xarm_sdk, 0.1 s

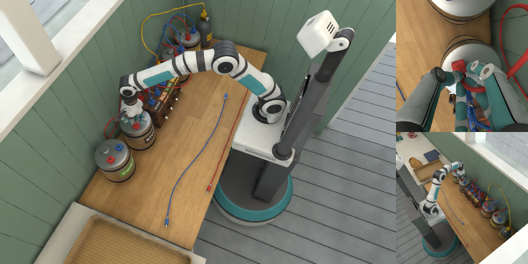R 647 280 255, 10 4 -99, 43 -90 0, 5, tips 0 -11 146, 24 -8 151, 6 7 147, -8 8 147, -38 -13 153. Base. Camera 70 860 1395, 20 -48 -86, -93 -38 0
arm.set_servo_cartesian([646.6, 279.9, 255.0, 179.8, -5.9, 25.2])
arm.set_gripper_position(28)
arm.move_thumb(0.0, -11.4, 145.6)
arm.move_index(24.3, -8.0, 151.1)
arm.move_middle(5.9, 7.5, 147.0)
arm.move_ring(-7.6, 8.0, 147.2)
arm.move_little(-38.0, -12.5, 153.0)
base.move(0.0, 0.0, 0.0)

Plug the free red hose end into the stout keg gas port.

arm.set_servo_cartesian([645.2, 279.9, 240.0, 179.8, -5.6, 25.2])
arm.set_gripper_position(0)
arm.move_thumb(0.0, -8.0, 145.3)
arm.move_index(16.0, -5.2, 148.7)
arm.move_middle(2.7, 3.5, 143.7)
arm.move_ring(-6.3, 8.2, 146.9)
arm.move_little(-29.2, -9.7, 151.9)
base.move(-0.1, -0.1, 0.0)
